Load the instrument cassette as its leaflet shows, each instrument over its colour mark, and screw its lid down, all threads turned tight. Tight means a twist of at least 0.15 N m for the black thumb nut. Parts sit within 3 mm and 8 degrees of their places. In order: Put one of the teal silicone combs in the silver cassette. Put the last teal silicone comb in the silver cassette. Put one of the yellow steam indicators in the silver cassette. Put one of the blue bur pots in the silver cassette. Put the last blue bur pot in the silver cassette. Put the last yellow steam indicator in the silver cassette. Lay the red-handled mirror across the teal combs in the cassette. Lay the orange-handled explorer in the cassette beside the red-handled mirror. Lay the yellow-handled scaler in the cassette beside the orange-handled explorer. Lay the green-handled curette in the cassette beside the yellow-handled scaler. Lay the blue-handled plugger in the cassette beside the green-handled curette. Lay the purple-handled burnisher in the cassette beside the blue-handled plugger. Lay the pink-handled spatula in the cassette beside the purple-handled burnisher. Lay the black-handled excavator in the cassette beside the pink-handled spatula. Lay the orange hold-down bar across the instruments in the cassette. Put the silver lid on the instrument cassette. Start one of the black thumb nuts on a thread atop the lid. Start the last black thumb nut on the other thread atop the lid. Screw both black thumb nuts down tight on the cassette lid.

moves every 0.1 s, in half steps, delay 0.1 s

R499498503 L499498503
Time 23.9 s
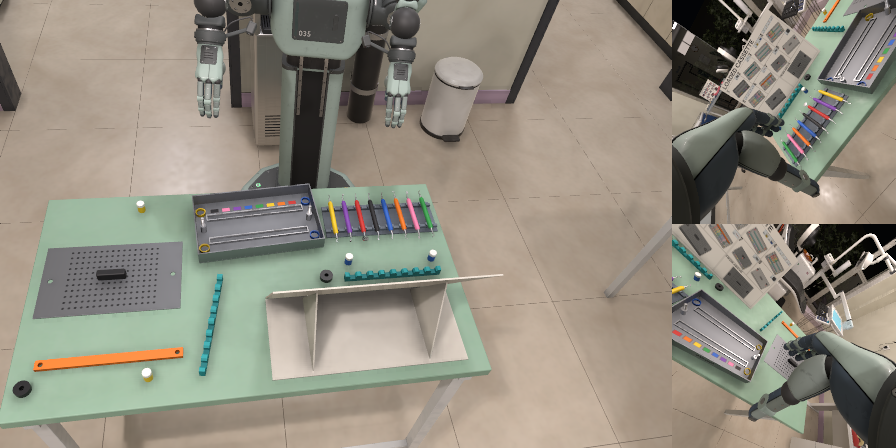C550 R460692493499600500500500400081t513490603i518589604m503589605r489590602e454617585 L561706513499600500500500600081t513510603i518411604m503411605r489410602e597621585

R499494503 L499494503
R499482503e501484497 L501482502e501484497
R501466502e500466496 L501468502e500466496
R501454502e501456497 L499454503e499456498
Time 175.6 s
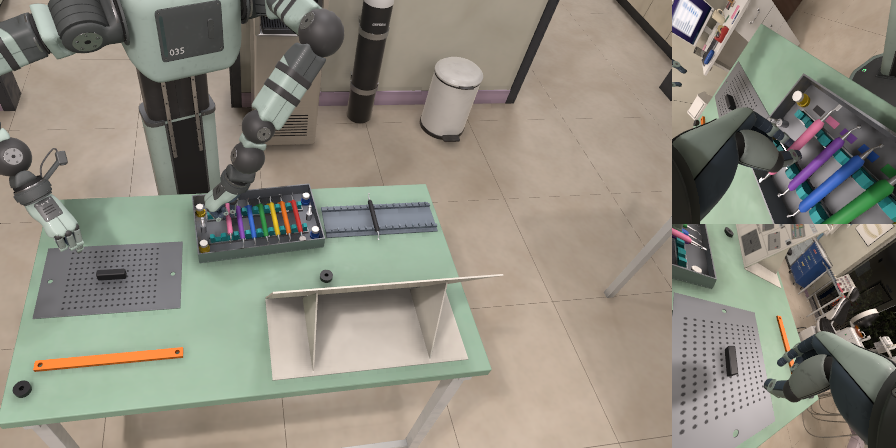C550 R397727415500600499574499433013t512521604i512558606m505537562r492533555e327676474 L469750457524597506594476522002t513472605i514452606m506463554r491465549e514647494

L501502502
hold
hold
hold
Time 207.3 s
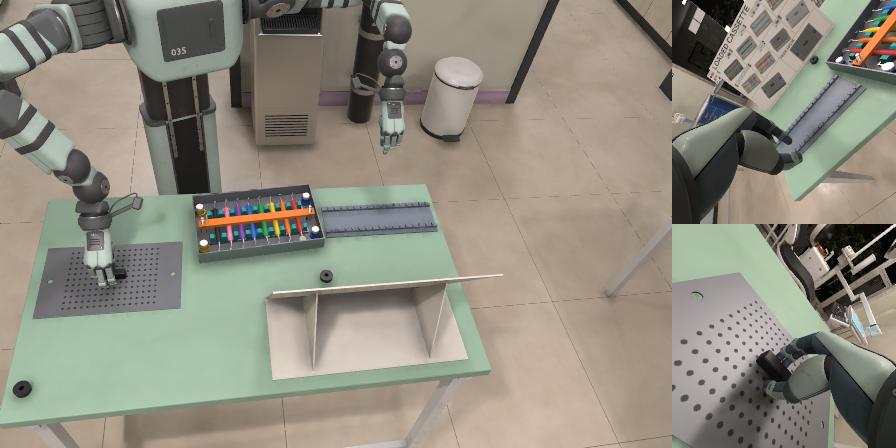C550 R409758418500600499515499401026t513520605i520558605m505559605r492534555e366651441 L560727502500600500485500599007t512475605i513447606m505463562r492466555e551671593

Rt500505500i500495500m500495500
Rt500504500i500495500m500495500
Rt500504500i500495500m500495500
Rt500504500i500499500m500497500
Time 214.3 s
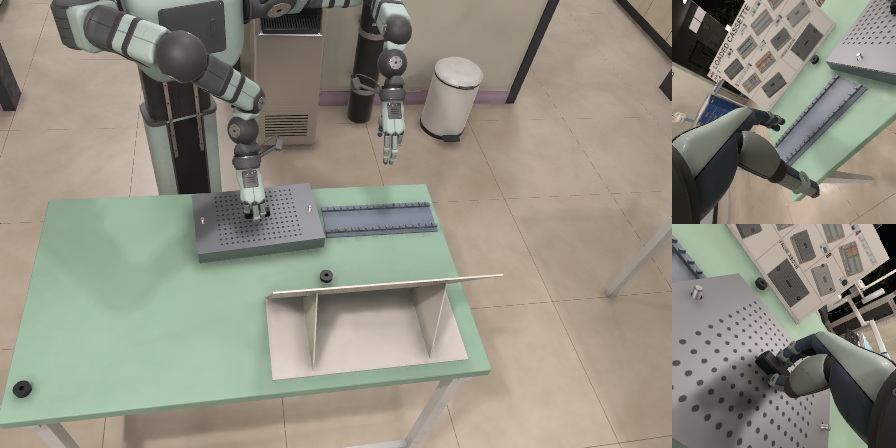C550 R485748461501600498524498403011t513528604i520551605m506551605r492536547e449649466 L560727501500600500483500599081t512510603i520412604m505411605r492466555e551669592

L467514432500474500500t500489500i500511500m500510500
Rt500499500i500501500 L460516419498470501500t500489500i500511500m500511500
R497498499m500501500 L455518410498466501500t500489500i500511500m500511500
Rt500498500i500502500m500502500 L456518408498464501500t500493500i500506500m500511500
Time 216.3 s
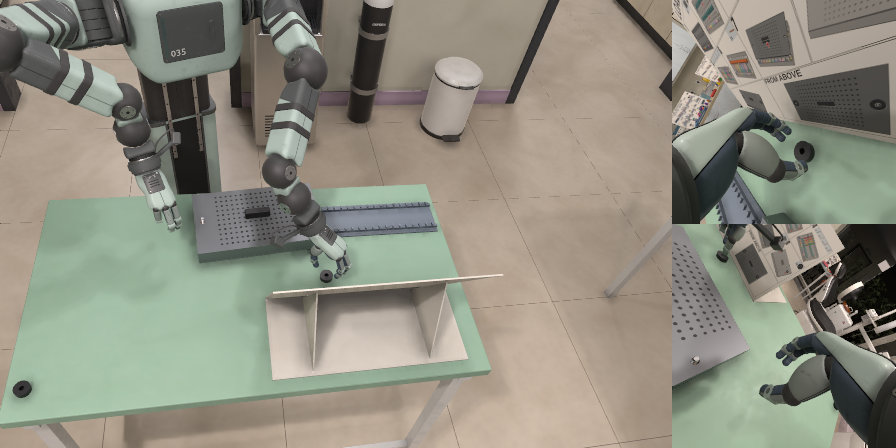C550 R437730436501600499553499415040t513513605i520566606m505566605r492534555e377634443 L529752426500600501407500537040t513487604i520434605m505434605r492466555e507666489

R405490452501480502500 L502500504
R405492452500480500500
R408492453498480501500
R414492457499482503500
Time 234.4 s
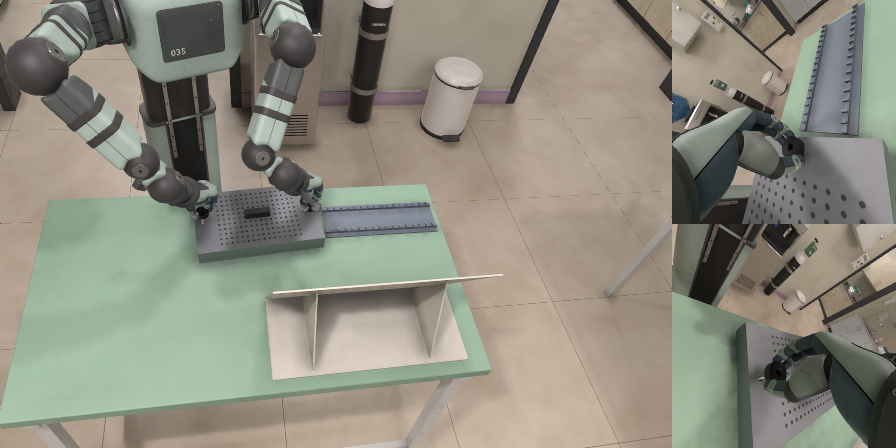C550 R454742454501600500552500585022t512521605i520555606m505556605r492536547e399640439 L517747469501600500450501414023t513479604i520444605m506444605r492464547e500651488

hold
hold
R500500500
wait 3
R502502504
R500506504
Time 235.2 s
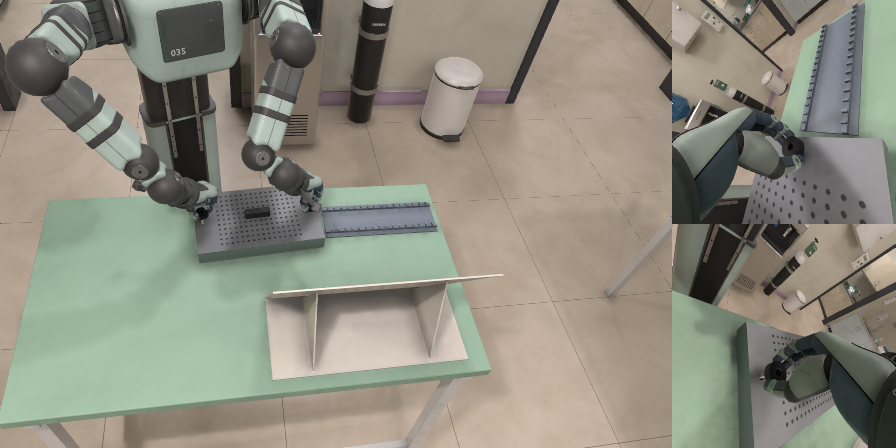C550 R454743454501600500552500585022t512521605i520555606m505556605r492536547e399640439 L517747469501600500450501414023t513479604i520444605m506444605r492464547e500652488

R499508503501500502500
R499510503
R501510502501500502500
R501510502501500502500
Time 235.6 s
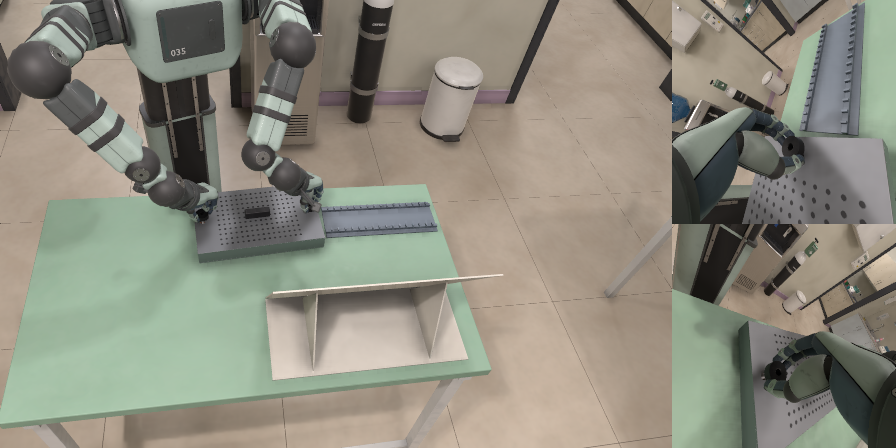C550 R454745454500600500552500585022t512521605i520555606m505556605r492536547e400642439 L517747469501600500450501414023t513479604i520444605m506444605r492464547e500652488

R499510503
R499512503
R501508502
hold
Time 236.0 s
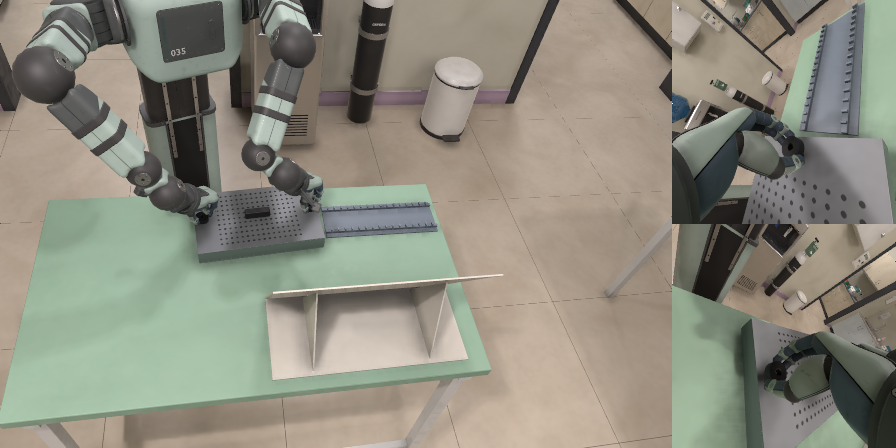C550 R453747454499600501552500585022t512521604i521555606m505556605r492536547e401644439 L517747469501600500450501414023t513479604i520444605m506444605r492464547e500652488

Rt502518495i498489497m500492497
Rt502519495i498488497
R501502502i498488496
R501502502500516500500 L502500504501516502500
R504502503497546499500 L504500503499546503500
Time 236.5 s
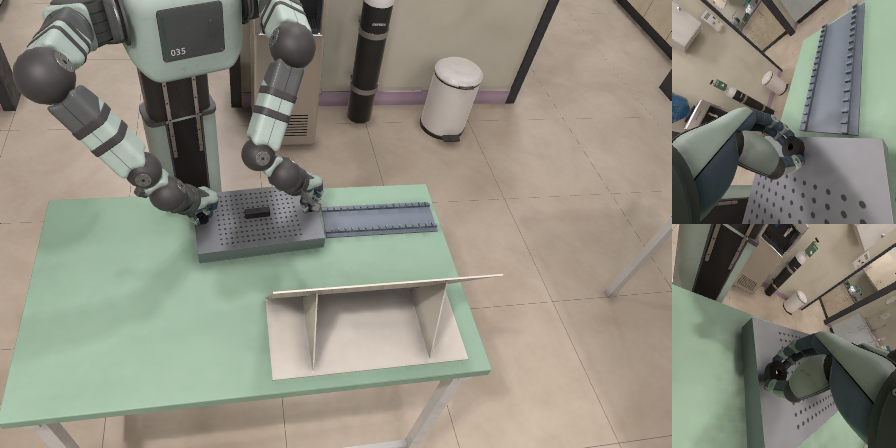C550 R454747454499600501553500585022t512521605i521555606m505556605r492536547e401644439 L517747469501600500449501414023t513479604i520444605m506444605r492464547e500652488

R504502503497576499500e430516491 L504500503499574503500
R503500501497596499500 L504500503499594503500
R503500501498606501500 L503502501500606500500e500464509
R503502501500610500500 L503502501500608500500
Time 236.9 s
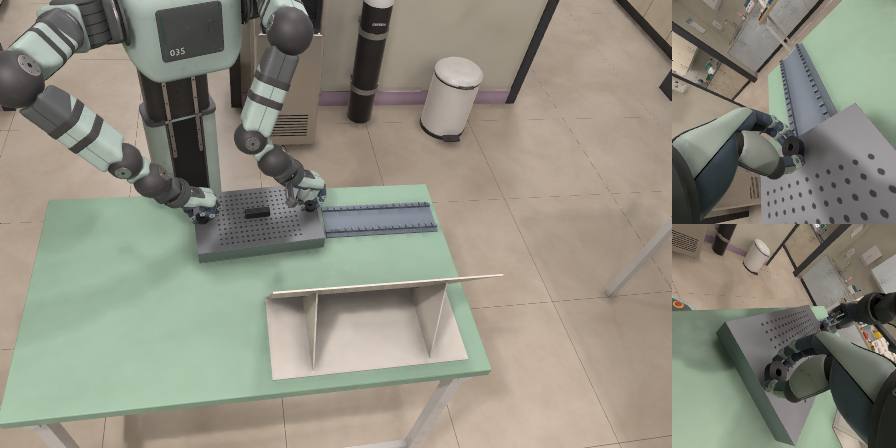C550 R454747454500600499594501533022t512520605i521554605m505555605r492536547e385647437 L517747469500600500406500466023t514479604i520444605m505444605r492464547e499643490

R503502501500610500500 L503500501498606501500
R502502499500608500500e513520495 L501500502498604501500
R500502500500594500500e536518495 L501500502498594501500
R500500500500572500500 L500500500498572501500
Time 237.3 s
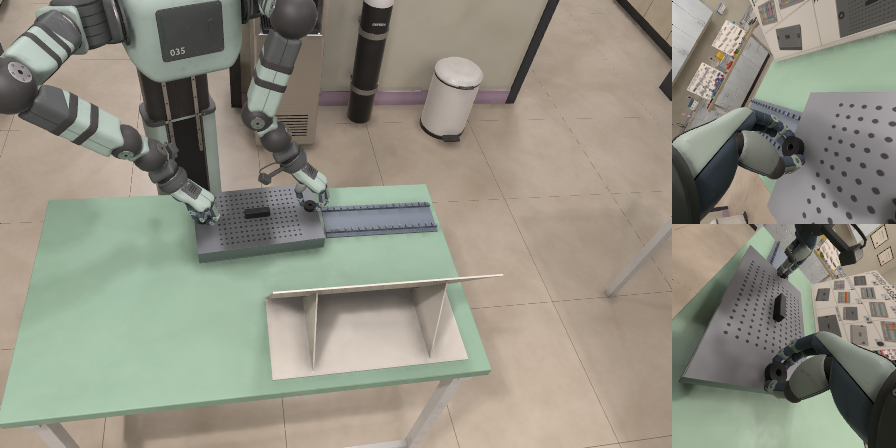C550 R454747454500600500594500466022t511520605i521554605m505555605r492536547e385649437 L518747469500600500405500532023t514479604i520444605m505444605r492464547e500637492

R500502500498558501500e571498501 L500500500498554501500m499508496
R500502500498552501500 L500500500500550500500
R499502503498550501500 L500500500500548500500
R501502502500550500500 L501500502500548500500
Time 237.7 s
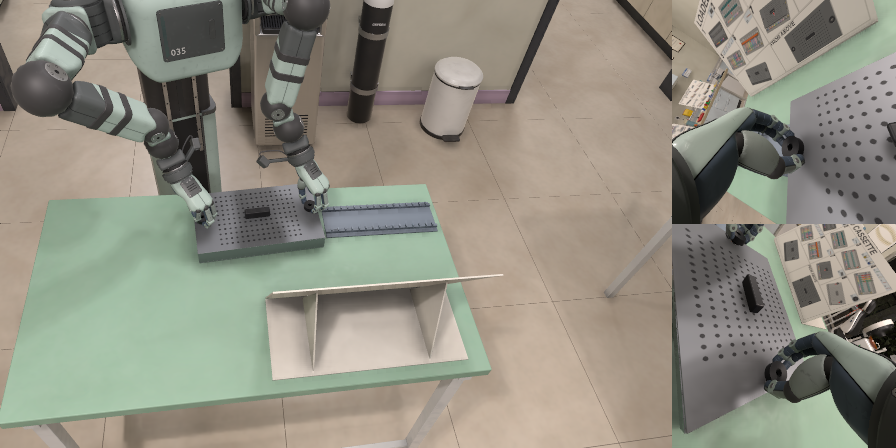C550 R454747454500600500568500427022t511520605i521554605m505555605r492536547e405649438 L518748468500600500430500572022t514479604i520444605m504444604r492464547e508633496

R500502500500550500500t504520494i498490497m500493498 L499500503498550501500
R498502501498552501500 L499500503500550500500
R498502501498552501500 L498502501500550500500
R500502500498560501500e592490556 L498502501500558500500
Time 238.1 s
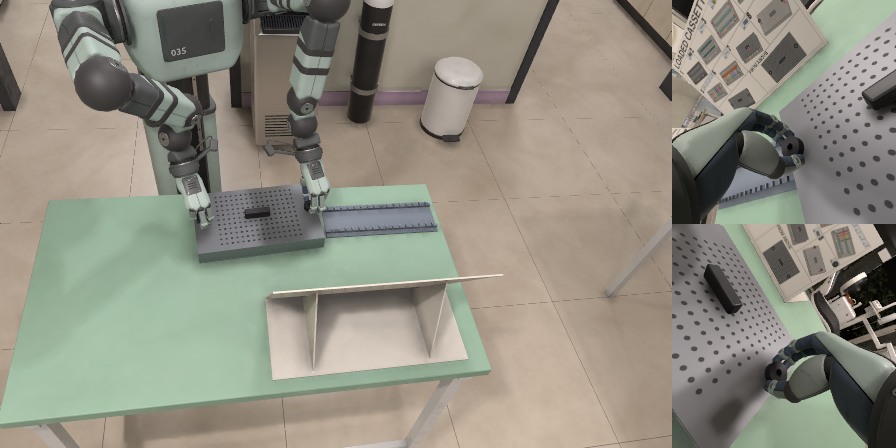C550 R454747454500600500542500409022t511520605i521554605m505556605r492536547e421649443 L518748468500600500457500590022t514479604i520444605m504444604r492464547e515631500

R500502500498570501500e596472572 L498500501500570500500t500483495m501507498
R500500500499578503500e582470575 L499500503500578500500
R500502500499590503500 L498502501498590501500
R497502499500602500500e538500539 L496502502500602500500
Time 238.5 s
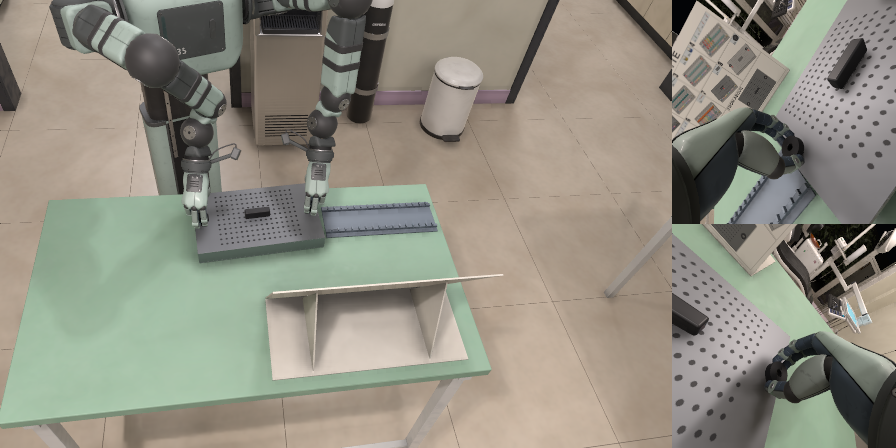C550 R454747453500600500482500402022t510520604i521554605m505556605r492536547e442645458 L518748468500600500516500599023t513479604i520444605m505444605r492464547e529633508

R497502499500610500500t506520494 L496500502500608500500
R498502501500610500500e517510516 L496502502500610500500
R498502501500610500500 L496502502500610500500
R498502501500608500500e504518498 L497500504500606500500
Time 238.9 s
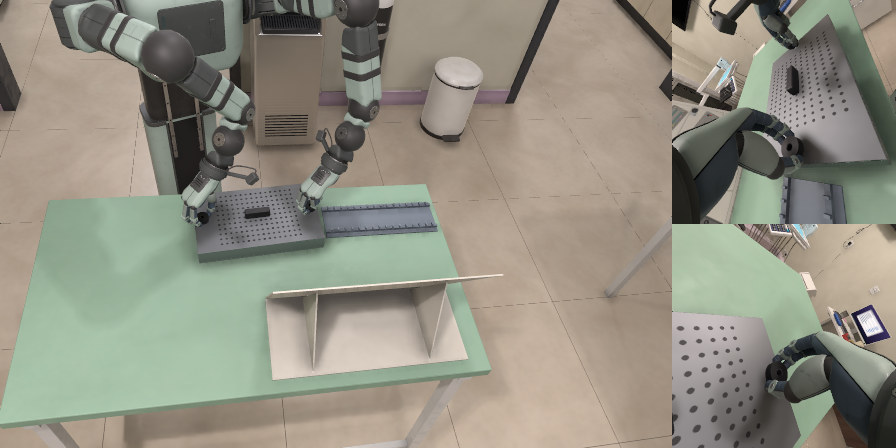C550 R454747453500600499423500436022t511521604i521554605m505556605r492536547e445646462 L518748469500600499576501565023t512479604i520444605m505444605r492464547e530637507

R498502501500588500500 L497500504500586500500
R499502503500560500500 L497500504500560500500
R499500503500532500500 L497500504500532500500
Lt503483495m500509497
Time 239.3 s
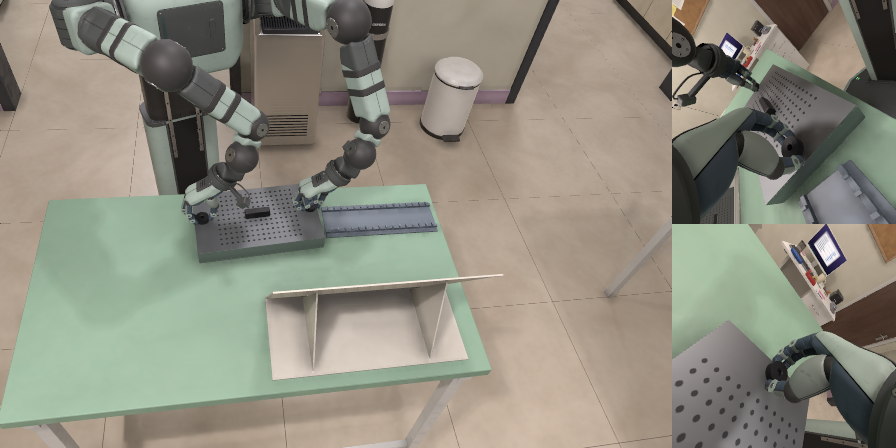C550 R454747454500600499401500487022t511521604i521555606m505556605r492536547e444649460 L518748469499600499599501514022t512479604i520444605m505443605r492464547e527643502

hold
hold
R499502503501500497500t503511497i498493498m500495498 L496500502502498499500t502490498i499505499m500505499
R497500504501498497500t500501500i500499500m500499500 L496500502503496496500t500499500i500501500m500501500
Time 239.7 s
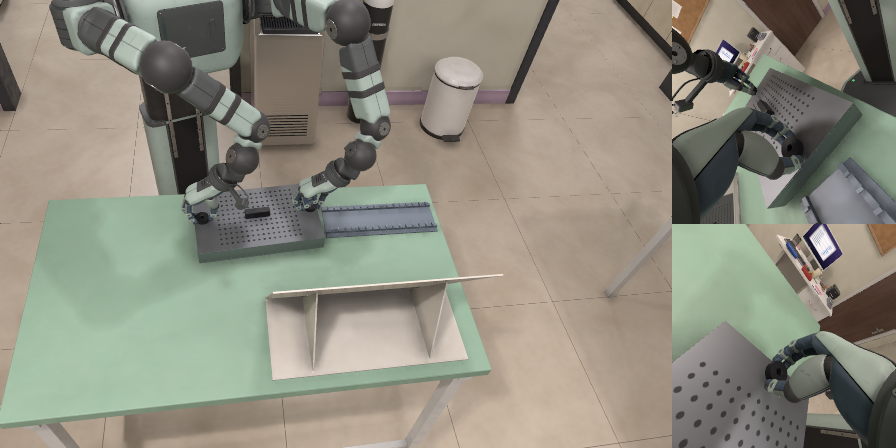C550 R454747454500600499401499489022t512521604i521555606m505556605r492536547e444650460 L518748469499600499599501512022t512479604i520444605m505443605r492464547e527644502

Rt500499500i500501500m500501500 Lt500501500i500499500m500499500
R497500504500498500500 L496500502501496497500
R497500504500496500500t500499500i500501500m500501500 L498500501500494500500t501500500i500499500m500499500
R497500504500490500500m500501500 L498500501500488500500t501500500i500498500m500499500
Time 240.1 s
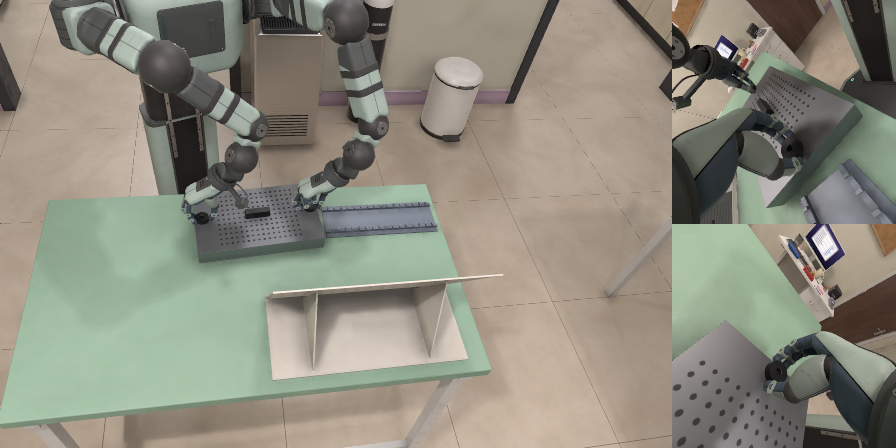C550 R453747454500600499401500487026t512519604i521557606m505558605r492536547e444649459 L518748469501600500599499515026t511481604i520443605m505442605r492464547e526643501

R498500501500466500500t500496500i500504500m500505500 L498500501500464500500t500504500i500495500m500495500
R498500501500438500500t500493500i499510499m500508500r500499504 L498498501499438498500t501508500i500491500m500490500r500501504
R498498501500414500500t501492500i499512499m500509500r500498505 L498498501499414498500t501509500i500491500r500502505
R496498502499400498500i499508500m501506500r500498507 L496498502499400498500t501505500m500495500r500502507
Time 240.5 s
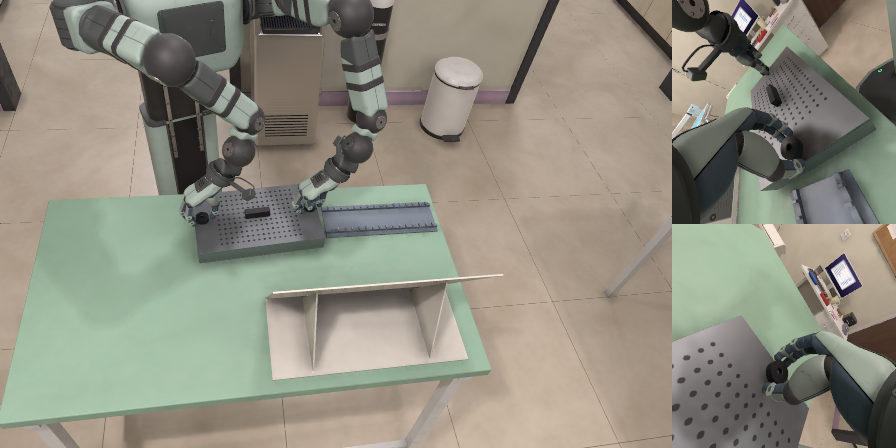C550 R454748454500600500410500456036t512515605i521563606m505564605r492535549e445647462 L518748469501600501589499546038t512486604i520436605m505435606r492465549e528640503

R496498500499394498500i500502500e499480507 L496498502497396499500
R497498499500394500500t500499500i500499500r500500503e486494487 L497498499499394498500r500500503
R499500498500396500500r500500502e478498475 L498498496499396498500r500500502
R499500498499398498500 L499498498499400498500
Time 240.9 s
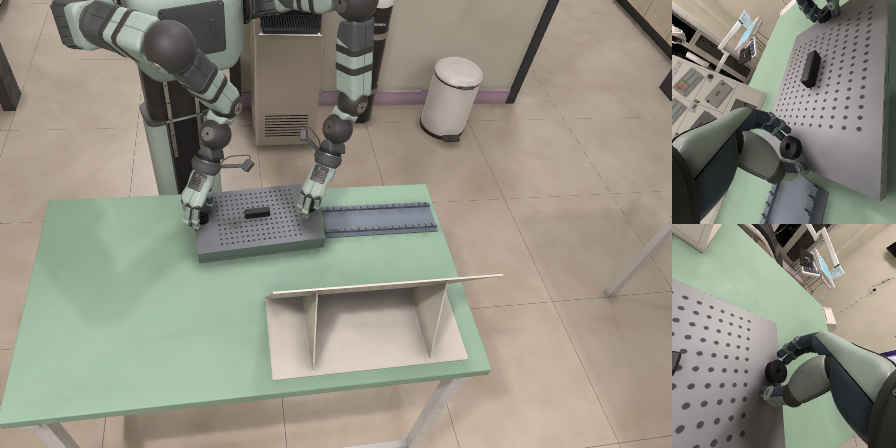C550 R454748454500600500468500405045t512511605i520568605m506568605r492534554e446643464 L518748469501600501531499595045t513489604i520432605m505432605r492466554e529634508

R498498501499410498500e460500458 L498498501499410498500e460488476
R499498503499420498500 L498498501499420498500
R498500501501426497500e449482463 L500498500499428498500
R498500501501436497500e454464477 L499498498499436498500
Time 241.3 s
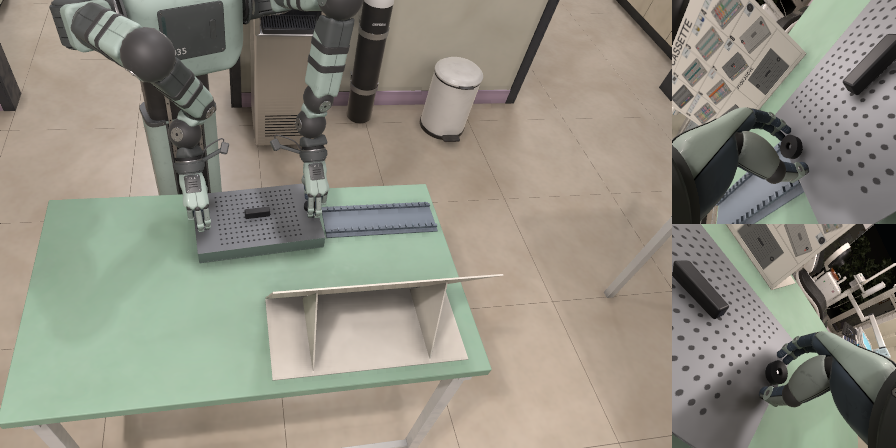C550 R454748454500600500532500405045t512510605i520568605m506568605r492534555e438642456 L518748469501600501468499595045t513489604i520432605m505432605r492466555e521631503

R499498503499446498500e453464479 L498498501499444498500
R499498503500448500500e449470479 L498498501499448498500
R501498502500448500500e437478470 L500498500499450498500
R503496501500448500500 L500500500500448500500
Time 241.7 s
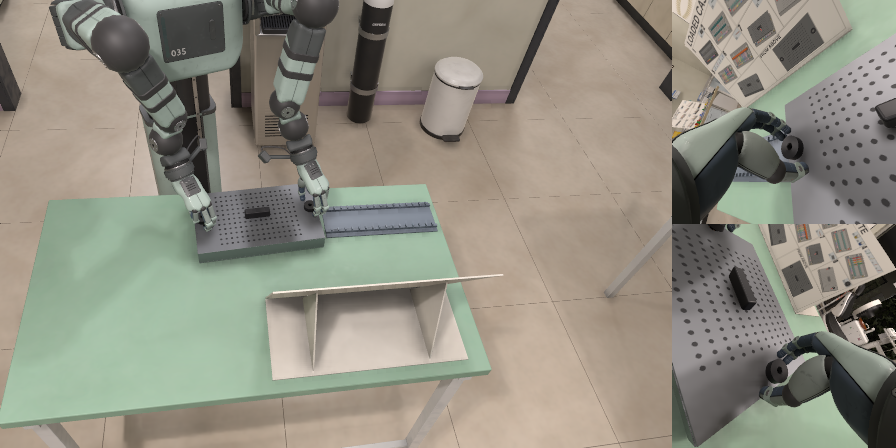C550 R453748454500600500567500426045t512510605i520568605m506568605r492534555e429635452 L518748468501600500432500573045t513489604i520432605m505432605r492466555e510633497

R501498502500446500500 L498500501500446500500
R501498502501444497500 L499500503499444498500
R501498502501442497500 L499500503499442498500
R501500502500424500500 L499498503500426500500e502528490
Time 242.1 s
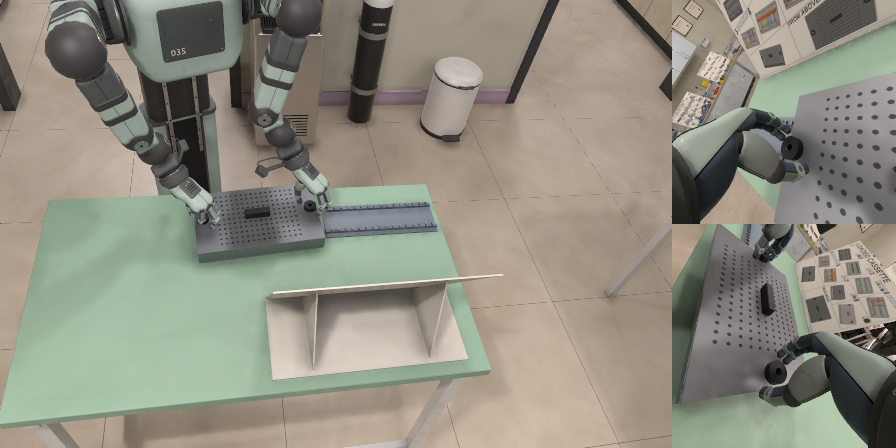C550 R454748454500600500590500457045t512510605i520568605m506568605r492534555e414635445 L518748468501600500409501541045t513489604i520432605m505432605r492466555e502636493

R502500504500404500500 L501498502500408500500
R502498504499394498500 L504500503499396498500e504548487
R501498502499392498500 L500500504499394498500
R501500502500392500500 L501500506500394500500e496546488
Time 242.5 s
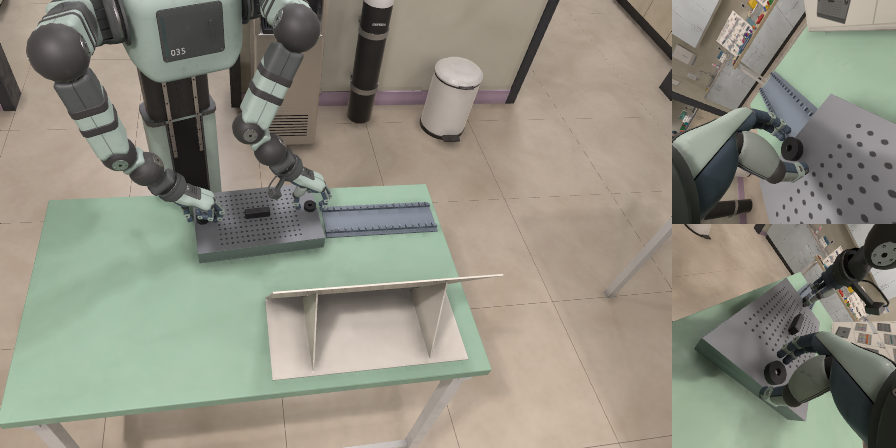C550 R454748454501600499597499525045t512510605i520568605m506568605r492534555e407635443 L517748469501600500404501473045t513489604i520432605m505432605r492466555e502643490

R500500504500394500500 L501500506500396500500e487542489
R498500505500414500500 L500500504500416500500e486532491
R500498504501442502500 L498500505500442500500
R500498504501470502500 L498498505500470500500
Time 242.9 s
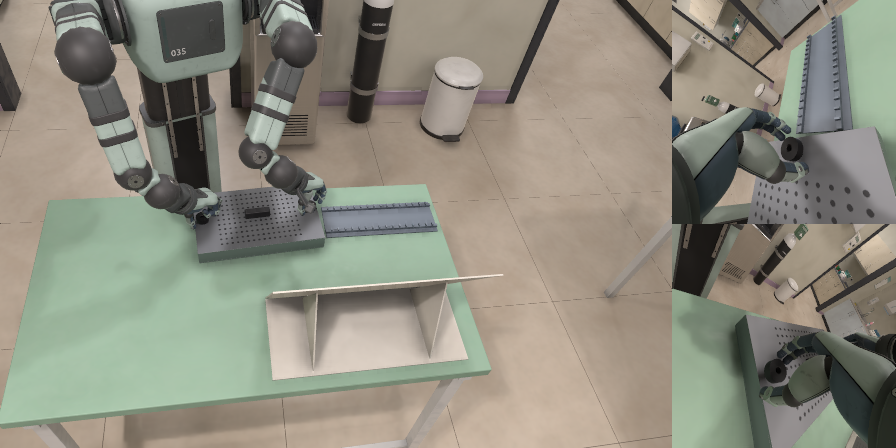C550 R454748454501600500559499581045t512510605i520568605m506568605r492534555e417637445 L517748469501600500442501418045t513489604i520432605m505432605r492466555e501651488

R497498504498490501500
L499498503
R499500503500500500500
hold
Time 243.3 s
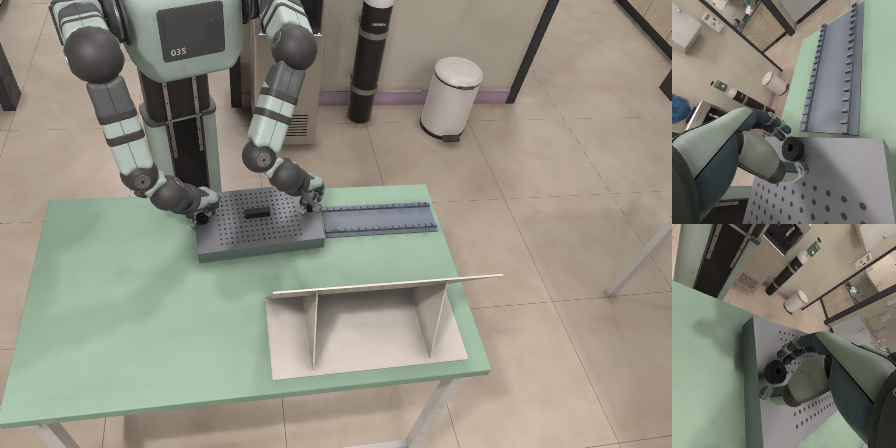C550 R454748454501600499551500586045t512510605i520568605m506568605r492534555e420637446 L517748469501600501449501414045t513489604i520432605m505432605r492466555e501653488

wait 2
R499498503
Rt500503500i500497500m500496500 Lt500497500i500503500m500504500
Rt500505500i500495500m500495500 Lt500495500i500505500m500505500
Ri500495500m500495500 Lt500495500m500505500
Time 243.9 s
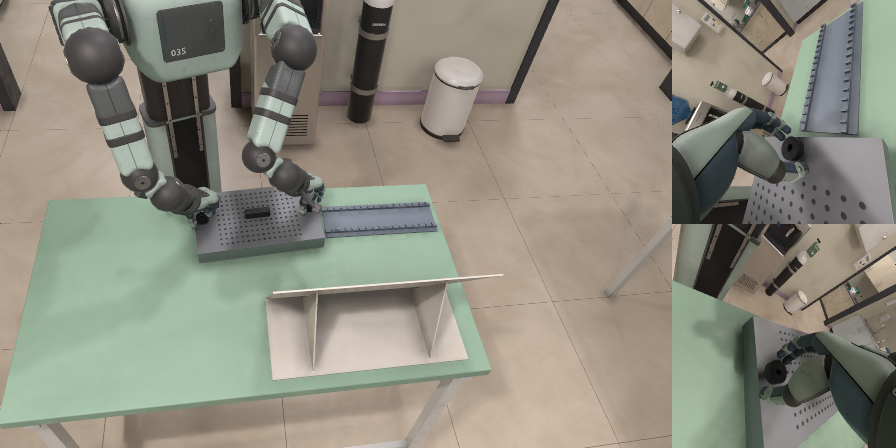C550 R454748454501600500551500586044t512511605i520567605m506567605r492534555e420637446 L517748469501600501449501414044t513489604i520433605m505433605r492466555e501653488

Rt500505500i500495500m500495500 Lt500495500i500505500m500505500
Rt500504500i500495500m500495500 Lt500496500i500505500m500505500
Rt500504500i500495500m500495500 Lt500496500i500505500m500506500
Rt500504500i500495500m500494500 Lt500496500i500505500m500506500
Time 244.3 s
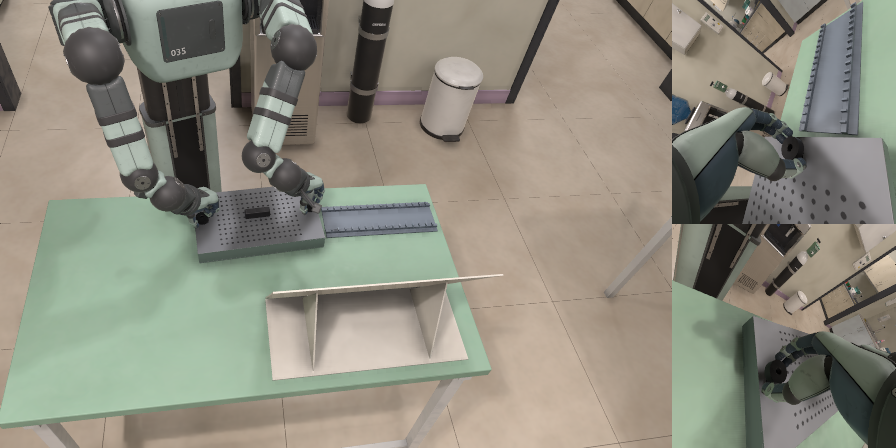C550 R454748454501600500551500586032t512516605i520561605m506561605r492534555e420637446 L517748469501600501449501414031t513483604i520439605m505440605r492466555e501653488

Rt500505500i500495500m500494500 Lt500496500i500505500m500506500
Rt500505500i499500500m500494500 Lt500501500i500505500m500501500
Rt500504499i499498499m500498499 Li499503500
Rt501511497i499495498m499495497r500501498 Lt500492498i499502499m500504498
Rt502518495i499491498m499492496r500500497 Lt501484496i499505498m500508497r500500498
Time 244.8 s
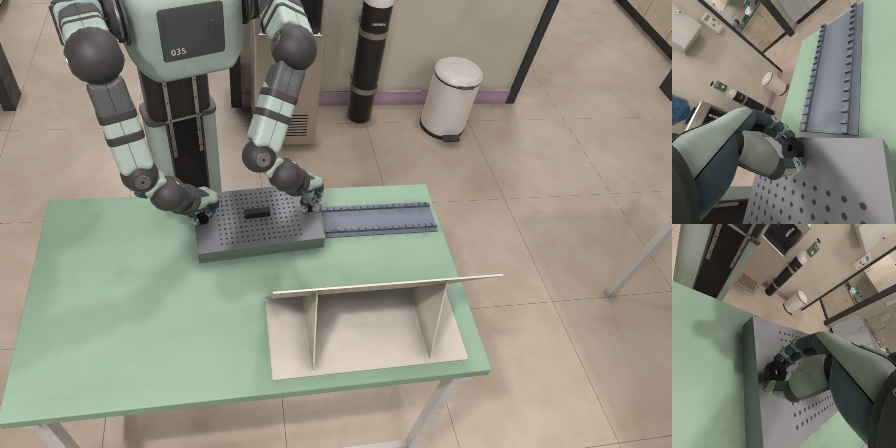C550 R454748454501600500551500586025t512519605i520557605m506556606r492534555e420637446 L517748469501600501449501414027t513483605i520444606m505444606r492466555e501653488

Rt502518495i499491498
Rt502518495i499490498m500491497r500500498 Lt501487497r500500497
R499498503500514500500r500500498 L500498504498514501500
R502498504498544501500r500500498 L502498504498544501500r500500498e492476502
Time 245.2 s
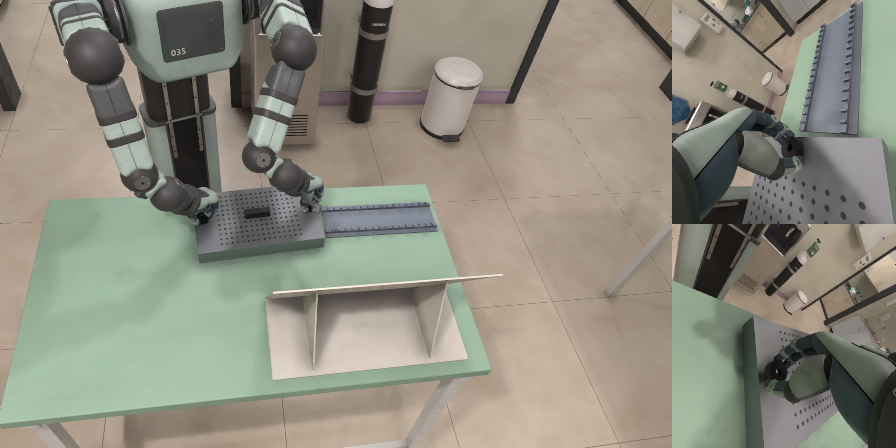C550 R454748454501600500552500585023t512521604i520557605m505556605r492534552e420637446 L517748469501600501448501415024t513481604i520444605m506444605r492466553e501653488

R502498504498574501500r500500498 L503498501498572501500r500500498
R500498504500594500500 L501498502498592501500
R499498503500604500500t502519495r500500498 L501498502498604501500r500500498e500460509
R502498504500608500500 L501498502498608501500t500486497i499506499m499508497r500500498
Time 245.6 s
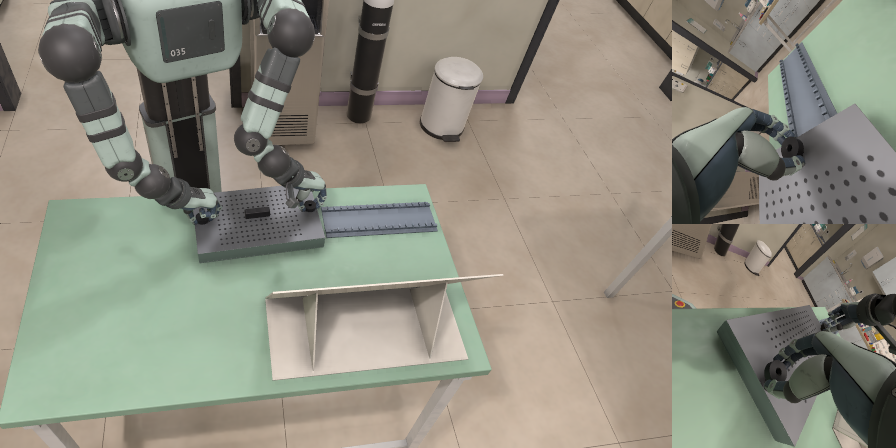C550 R454748454500600499594500535022t511521604i520556605m505555605r492534550e409635443 L518748469500600500406500465024t513481604i520444605m506445605r492466551e499643490

R502498504500608500500 L500500500498606501500t500484496r500499498e511468512
R499498503500604500500r500501499 L500498500500602500500t501482496i499508498m499509497r500499498
R499500503500594500500e525506505 L501498502500592500500t501482495m500510496
R500500504498574501500e524508503 L501498502498574501500r500499499
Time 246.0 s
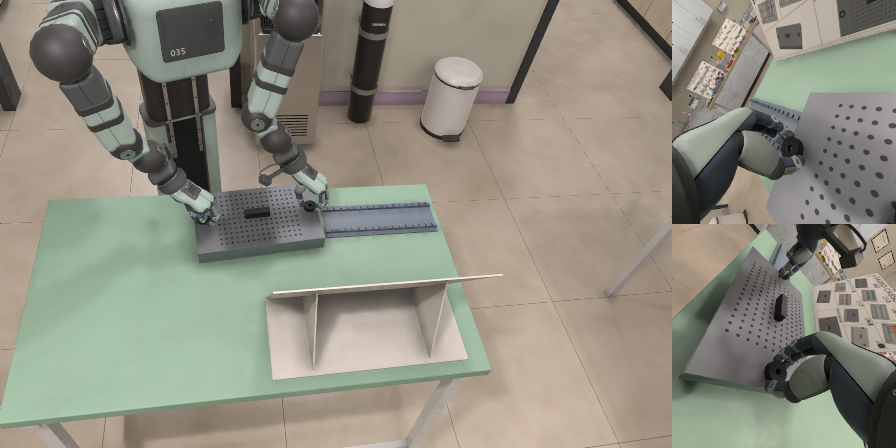C550 R454748454500600500592500461022t511521604i520556605m505555605r492535548e410636443 L518748468500600500408500538023t514480604i520445605m505445605r492465548e502636493

R500498504498558501500t504519494r500501499e527512504 L501498502497558499500t500482495r500499499
R500498504500552500500e548510513 L500498500497550499500
R500500504500550500500 L499498503500548500500t499487497i499506499m499507498r500499499
R500500504500550500500 L499500503500550500500t499488497i499505499
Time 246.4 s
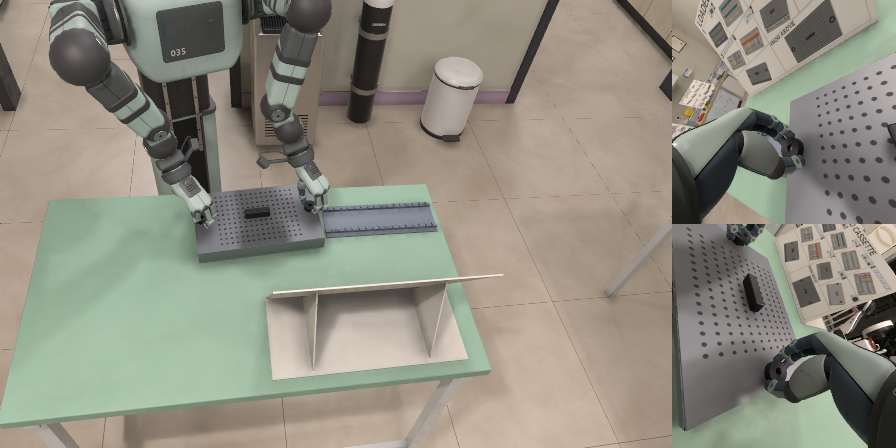C550 R453748454500600500572500431022t511521604i520556606m505556606r492535547e415637444 L518748468500600499427501569023t513480604i520445605m505445605r492464547e507634495

R500498504499552503500e588516544 L499500503500552500500
R500498504499554503500e569528534 L499500503500552500500t500487497i499506498m500508497
R499498503498556501500 L499500503500554500500t500484496i499507498m500509497
R499500503498562501500 L499500503500560500500t500482495i499508497m500510496
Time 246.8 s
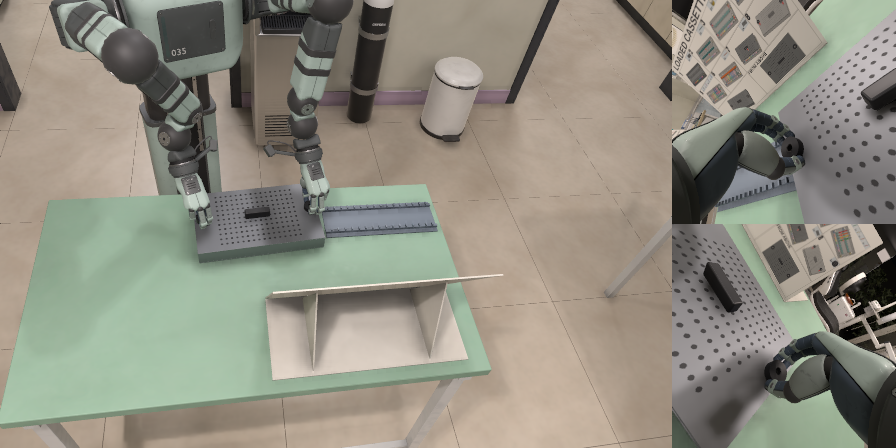C550 R453748454500600500541500409022t511521604i520556606m505556606r492536547e432640452 L518748468500600500458500591023t513480604i520444605m505445606r492464547e516632500

R499498503498572501500 L499500503500570500500
R499498503500580500500 L499500503500578500500
R499500503501592502500t504518495i498490497m499490496r500501499 L499500503500592500500
R498498501501604502500e522514520 L498500501500604500500
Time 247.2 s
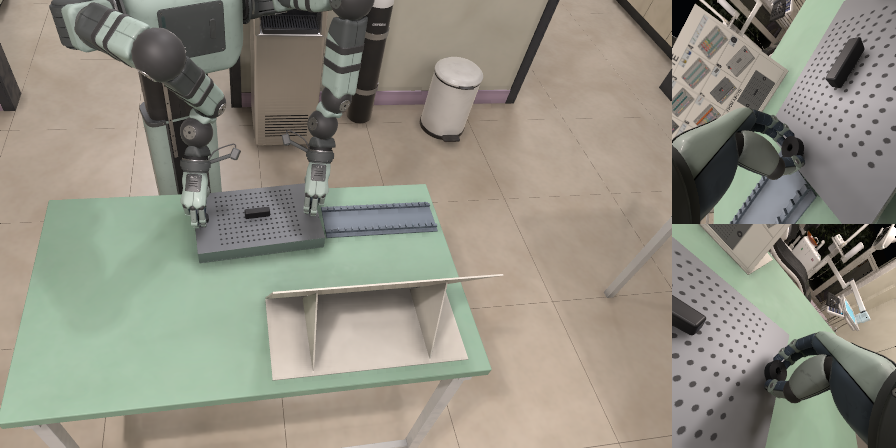C550 R453748454501600499479500402022t512521604i520556606m505556606r492536547e443644460 L518748468501600499519500598023t513480604i520444605m505445605r492464547e529633508

R498498501500610500500 L497500504500610500500
R497498504500610500500e513510511 L497500504501610502500
R497498504501610502500 L497500504501610502500
R499498503501606502500e501514497 L497500504500606500500
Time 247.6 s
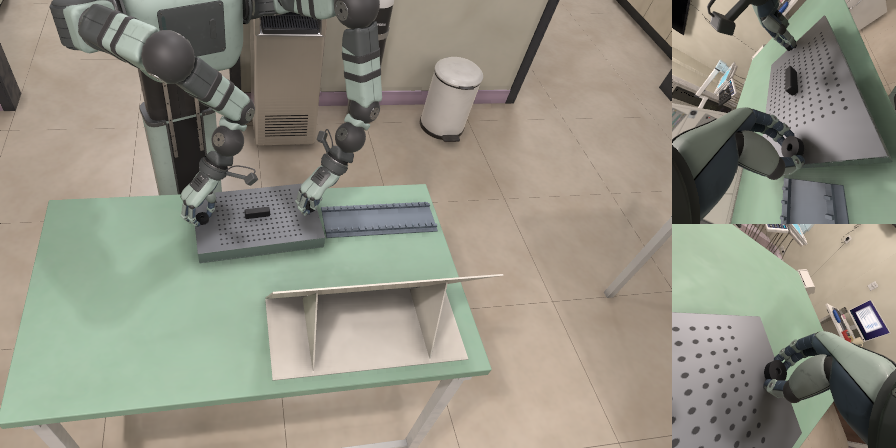C550 R453748454501600499421500438022t513520604i519556605m504555605r492537546e445646462 L518748468500600499578501563023t513480604i520444605m505445605r492464547e530637507

R499498503502586499500 L497500504501586497500
R499498503502558499500 L498498505502558499500
R497498504502530499500 L500500504502530499500
R499498503500510500500 Lt499488498i499506499m500507498
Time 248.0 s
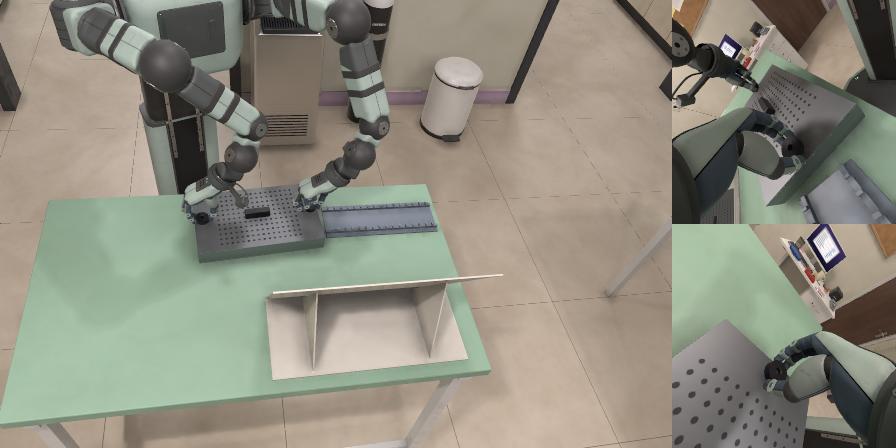C550 R453748454500600499401500488022t513520604i519556605m504555605r492537546e444649460 L518748468499600499599501513023t513480604i520444605m505445605r492464547e527644502

hold
Lt499486496i499507498m500508497
R498498501t501514496i500493498m501494498 L499500503t500489497i499506498m500507497
R498496501t500505499i500497499m500498499 L499498503502498499500t500496499i500502499m500502499
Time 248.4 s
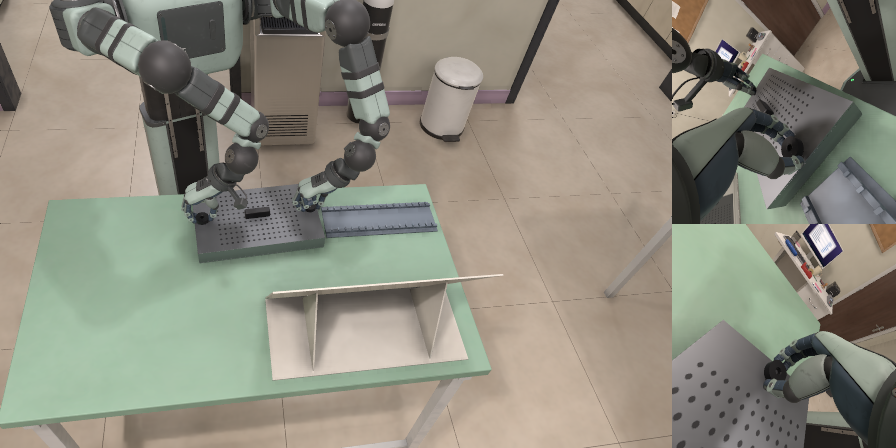C550 R453748454500600499400500490023t513520604i520556605m505555605r492537546e444650459 L518748469500600499599500511023t512480604i520444605m505444606r492464547e527644501

R498496501500498500500t500499500i500501500m499500500 Lt501500500i500499500m500499500
R496496502500496500500m499500500 L499498503501496497500t501501500
R496496502500496500500t500499500i499501500m500501500 Lt500501500i500499500
R499498503500496500500 L497498504500496500500t500502500m500500499
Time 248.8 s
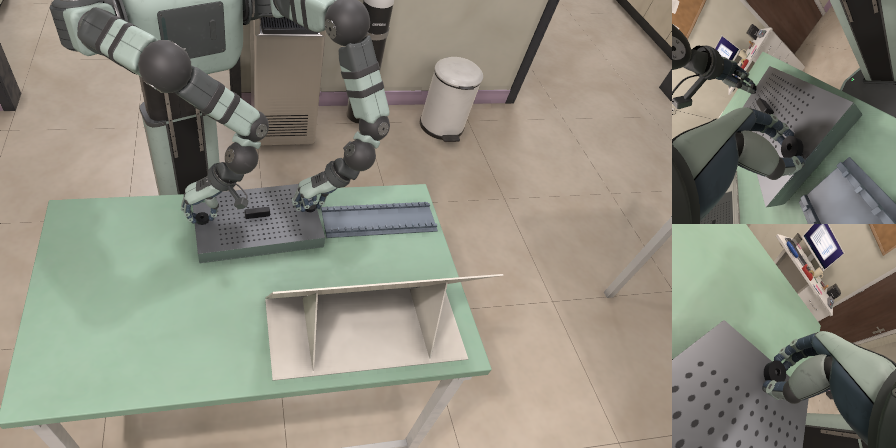C550 R453747454500600499401500488026t513518605i520558606m504556606r492537546e444649460 L518748469501600500599499514027t513481604i520442605m505442606r492464547e526643501

R498498501500490500500t500498500i500503500m500503500 L496498502500490500500t500503500i500497500m500498500
R498498501500466500500t500494500i500506500m500507500r500499502 L498498501500466500500t500506500i500494500m500492499r500501502
R498498501500438500500t500492500i501509500m501510500r500498505 L498498501500438500500t500508500i500491500m500488499r500501504
R497500504500414500500t500494500r500498506 L496498502500414500500t500506500m500492499r500501504
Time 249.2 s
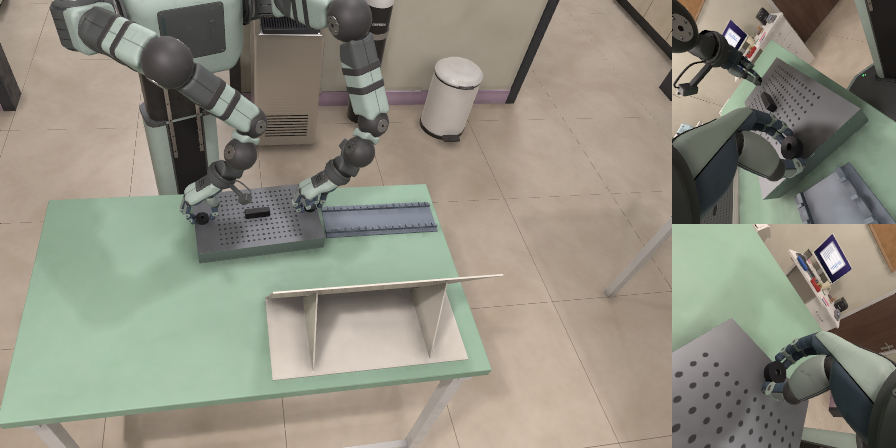C550 R453747454500600499407500464037t513514605i519564606m504563606r492535548e446647462 L518748469501600500593499538038t512486604i520436605m505435605r492465548e528641504

R496500502500400500500r500498506e507472519 L496498502500400500500t500503500r500501505
R496498502500394500500r500499504e497480504 L498496501499396498500m501500500r500501504
R497498499502394499500r500500503e485494485 L497498499499394498500r500501504
R499500498502394499500e481494481 L496498497499394498500
